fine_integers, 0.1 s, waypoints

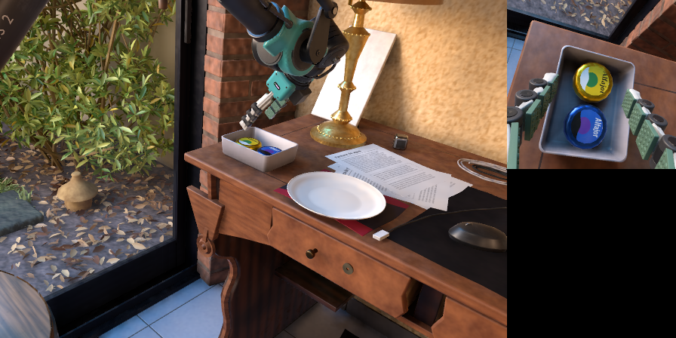R 951 83 109, 10 62 -78, 99 -1 12, 73. Camera 181 -555 450, 69 58 -43, 67 -74 9
95098,8271,10896,-18447,-19107,-7641,7283

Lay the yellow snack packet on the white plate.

97045,9824,8661,-18340,-18290,-6595,7283
